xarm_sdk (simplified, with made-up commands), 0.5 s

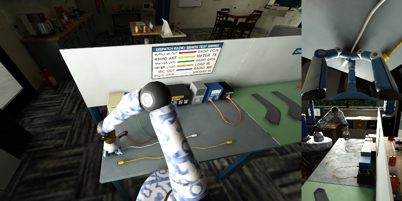R 386 288 0, 0 1 -100, -100 -3 -1, 3, tips 0 -14 132, 3 2 132, -10 6 131. Base. Head -10 42. Camera 22 137 721, 73 -13 -67, -17 -99 0
arm.set_servo_cartesian([386.4, 288.3, 0.2, -179.7, 0.7, -88.2])
arm.set_gripper_position(20)
arm.move_thumb(0.0, -14.3, 132.0)
arm.move_index(2.9, 2.1, 132.0)
arm.move_middle(-9.6, 5.7, 130.6)
base.move(0.0, 0.0, 0.0)
head.move(-9.9, 42.1)

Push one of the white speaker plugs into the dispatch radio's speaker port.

arm.set_servo_cartesian([386.3, 287.5, 21.7, -179.7, 0.7, -88.2])
arm.set_gripper_position(0)
arm.move_thumb(0.0, -9.9, 130.0)
arm.move_index(-2.0, -0.9, 128.0)
arm.move_middle(-6.8, 3.4, 129.2)
